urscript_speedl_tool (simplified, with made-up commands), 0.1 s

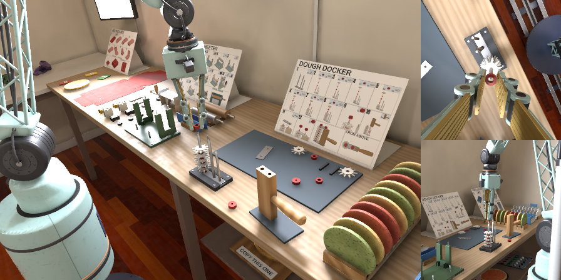R -106 459 930, 0 100 0, -100 0 -6, 20. Camera 672, -6 50 87, 99 13 0

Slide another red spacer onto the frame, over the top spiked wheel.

speedl(in_tool([0.000, -0.003, 0.057, 0.00, 0.00, 0.00]), a=5)
rq_move(241)
